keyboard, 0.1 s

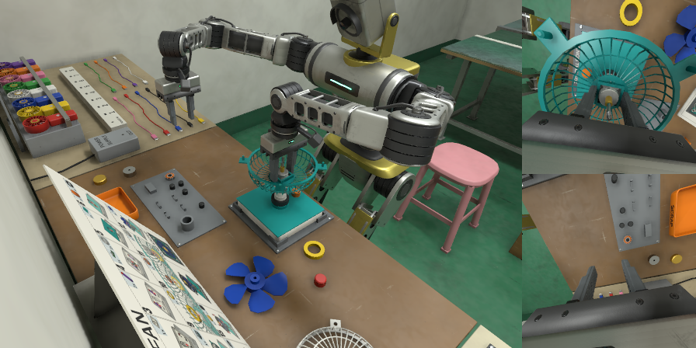R -215 521 924, 0 100 0, -79 0 -62, 45. L 66 571 738, 0 100 0, -79 0 -61, 43. Base. Camera 718, 1 62 79, 100 -2 0

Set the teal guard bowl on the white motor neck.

L> x10
